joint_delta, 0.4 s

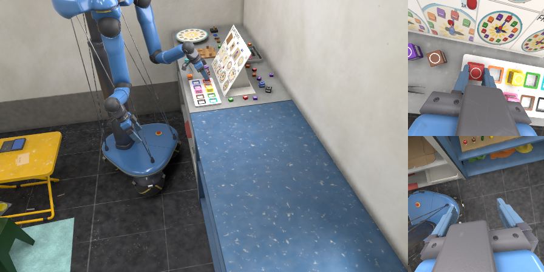R joints 73 -7 120 28 -112 -84, 259 -463 773, 40 16 -90, 38 -93 0, 94. L joints -26 4 118 -20 -103 42, 488 99 829, 41 18 -90, 40 -92 0, 32. Torso joints 586. Base. Camera 972 -1713 1884, -21 74 -63, 97 24 -4

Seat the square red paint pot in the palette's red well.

L500496492501511504468 B500500500
